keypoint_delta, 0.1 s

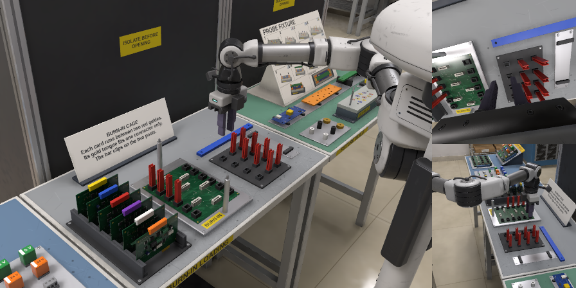R 57 615 1089, 0 100 -1, 66 1 75, 29. Base. Camera 737, 2 52 85, 100 -5 0

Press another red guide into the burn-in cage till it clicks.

R521507538501500502501500502
